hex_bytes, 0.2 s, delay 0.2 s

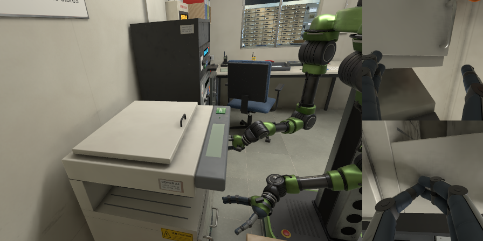R 154 595 904, -98 10 16, -9 -100 1, 0, tips 0 -5 145, 12 2 145, -12 2 145. L 157 687 531, -98 19 -11, 11 1 -99, 126, tips 0 73 146, 12 -71 148, -12 -70 149. Camera 1323, -3 44 90, 100 7 0

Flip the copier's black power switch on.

7F988C7EC7F08007FCFFF80080080080080E80A8008008007FD8007FC800800800000800800800800800800800800800
